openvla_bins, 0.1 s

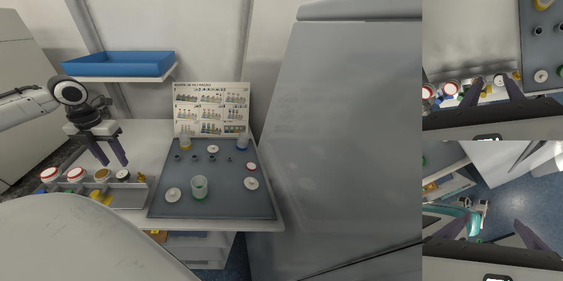R 255 233 20, 0 76 64, 85 34 -40, 128. L -344 78 504, -1 77 64, 100 2 -2, 58. Base. Head 31 40. Camera 1371, 0 -77 -64

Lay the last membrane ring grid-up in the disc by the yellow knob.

128 128 128 128 128 128 255 146 127 131 128 137 136 116 128 128 128 128 128
